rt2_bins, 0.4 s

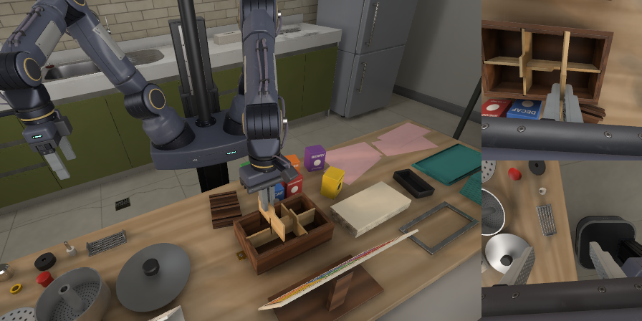R 375 -382 252, 1 0 -100, -100 -8 -1, 76. L 550 70 131, 5 2 -100, 17 -98 -1, 4. Base. Camera 983 -80 599, -79 17 -58, 26 96 -7

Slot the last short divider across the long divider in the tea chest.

0 128 128 128 128 128 128 79 127 128 123 127 127 128 254 128 128 128
